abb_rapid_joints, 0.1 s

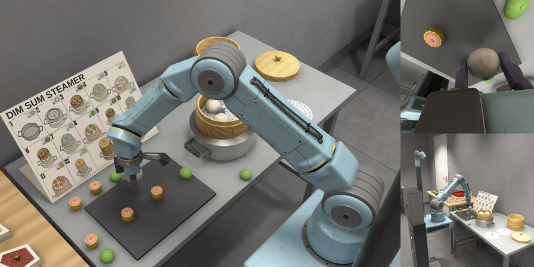R joints -17 50 10 93 -24 44 -38, 576 225 96, 1 0 -100, 86 -51 1, 51. Torso joints 535. Base. Camera -119 676 1085, 49 -51 -70, -72 -70 1
MoveAbsJ [-17.4,49.8,9.6,93.0,-23.6,44.0,-37.8], vmax, fine, tool0;
g_MoveTo 50.8;
Set_torso [535.4];
Set_base [0.0,0.0,0.0];

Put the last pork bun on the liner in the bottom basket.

MoveAbsJ [-11.9,45.4,10.4,98.6,-23.6,42.8,-41.6], vmax, fine, tool0;
g_MoveTo 50.5;
